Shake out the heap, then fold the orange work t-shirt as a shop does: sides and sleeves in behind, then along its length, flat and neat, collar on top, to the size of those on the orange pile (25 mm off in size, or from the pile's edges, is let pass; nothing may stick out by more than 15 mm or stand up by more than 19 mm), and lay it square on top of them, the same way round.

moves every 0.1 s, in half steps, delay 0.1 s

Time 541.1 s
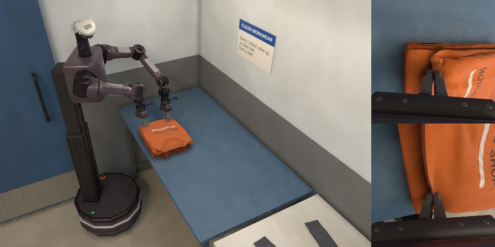C536 R425844715515597481545476414004e423742664 L465845733510594468543466416004e411737796

R498496499502500501500 L498496501
R498496499504500501500 L498494501
R498496499504500501500 L498492501
R496494501505500503500 L496492501
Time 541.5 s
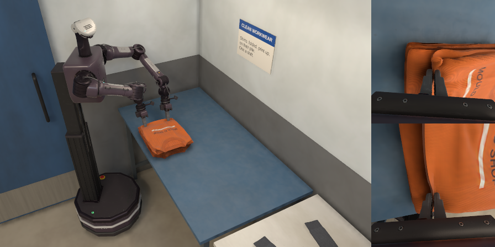C536 R425844715515598483545479413004e423742662 L465844733510594468543466416004e411737796

R495494503504500501500 L494494502
R495496503 L495494503
R495496503 L495494505
R495496503 L495496505
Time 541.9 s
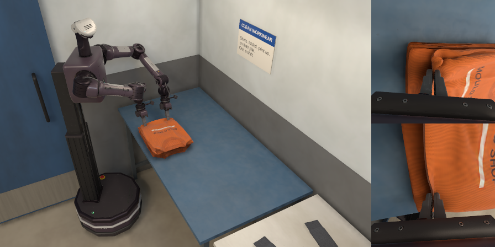C536 R425843716514598485545481413004e424742661 L465843734511594468543466416004e410736797

R495496503 L495496503
R495496503 L495496503
R495496503 L495496503
R497496503 L495496503
